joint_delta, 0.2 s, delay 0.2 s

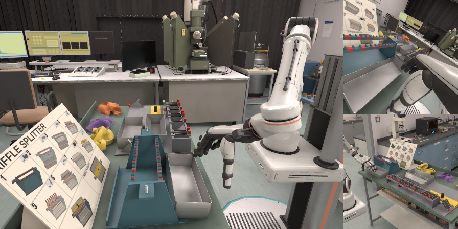R joints -58 15 109 -73 96 112, 455 299 90, 22 -5 -97, 45 -88 15, 136, tips 21 -14 176, 30 147 177, 5 147 178, -18 148 173, -38 141 149. Torso joints 415. Base. Camera 610 928 509, -3 -94 -35, -100 3 1

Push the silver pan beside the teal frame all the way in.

R519528458556552587499t500501500i500500500m500500500r500500500l498505497 B500500500
